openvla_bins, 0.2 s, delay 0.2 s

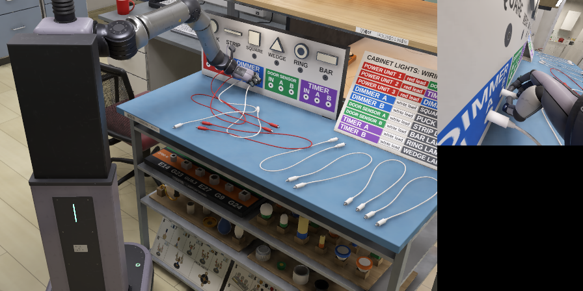R 150 -251 2122, 50 46 73, 72 24 -65, 0, tips 10 30 89, 15 48 93, 5 37 53, -9 36 46. Base. Camera 1796, 1 -85 -52

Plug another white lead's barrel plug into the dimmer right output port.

128 128 128 128 128 128 22 127 114 134 125 144 134 128 128 130 128 127 131 128 128 128
